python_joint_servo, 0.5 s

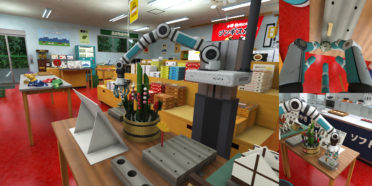R joints 51 57 74 0 48 -6, 468 -503 892, 0 0 -100, 71 -70 0, 60, tips 0 -38 147, 36 -12 147, 22 31 147, -22 30 146, -36 -12 147. Torso joints 761. Base. Camera 1084 579 1190, -58 -78 -22, -80 59 2
arm.servo_j([0.888, 1.002, 1.298, -0.005, 0.843, -0.107])
arm.gripper.move(0.060)
arm.move_thumb(0.000, -0.038, 0.147)
arm.move_index(0.036, -0.012, 0.147)
arm.move_middle(0.022, 0.031, 0.147)
arm.move_ring(-0.022, 0.030, 0.146)
arm.move_little(-0.036, -0.012, 0.147)
torso.move(0.761)
base.move(0.000, 0.000, 0.000)

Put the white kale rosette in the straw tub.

arm.servo_j([0.899, 1.083, 1.227, -0.005, 0.831, -0.110])
arm.move_index(0.037, -0.012, 0.147)
